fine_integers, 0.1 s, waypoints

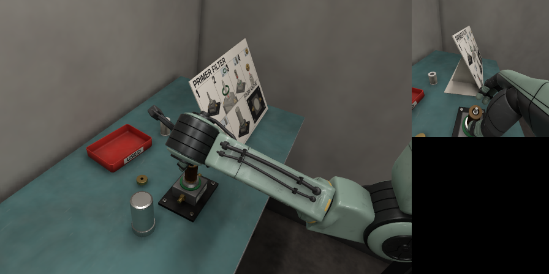R 442 -168 145, 34 -21 -92, -50 -86 1, 50, tips 19 21 149, 30 90 150, 8 91 150, -14 48 80. Camera 326 337 636, 14 -77 -63, -96 -25 9
44195,-16755,14481,28649,-7677,5941,5008,1941,2143,14868,3026,9048,15034,794,9074,14995,-1356,4836,7984

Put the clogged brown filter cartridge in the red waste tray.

44644,-17001,12001,28518,-8197,5976,4996,2013,2142,14897,3025,9067,15036,794,9072,14999,-1357,4768,7990
